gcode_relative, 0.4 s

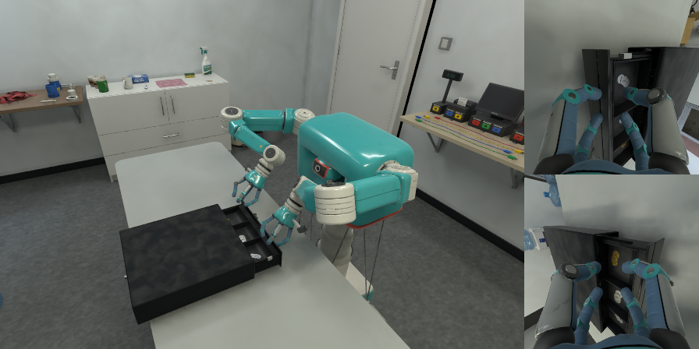R 430 -104 118, 68 3 -74, -55 69 -47, 44, tips 0 -29 123, 28 0 123, 0 29 123, -28 0 123. L 403 104 78, 61 3 -79, 54 72 44, 44, tips 0 30 123, 28 0 122, 0 -28 122, -27 0 123. Base. Camera 780 798 824, -37 -77 -52, -90 43 2

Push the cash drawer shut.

T1 G91 G1 X-0.6 Y21.4 Z-0.8 A0.2 B-3.9 C0.0 S43.7
T2 G91 G1 X42.3 Y1.5 Z3.0 A0.5 B-12.4 C0.0 S50.8
T2 M100 (middle) 0.0 -1.1 0.1
